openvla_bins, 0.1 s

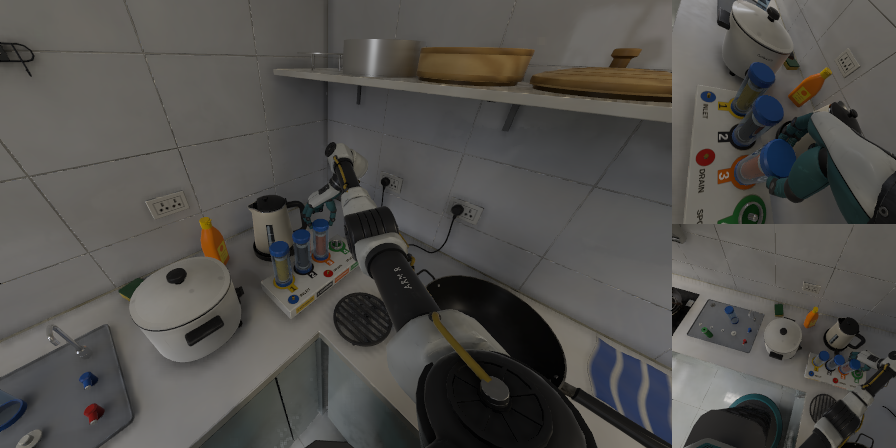R -51 -3 799, -2 81 58, -98 8 -15, 50, tips 15 15 124, 24 80 125, 6 80 125, -10 40 63, -21 39 57. Base. Head -45 34. Camera 1465, 2 -81 -58

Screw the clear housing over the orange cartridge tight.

128 127 128 127 136 133 94 128 128 128 128 128 128 128 128 128 128 128 128 128 128 128 128 128 128 128 128
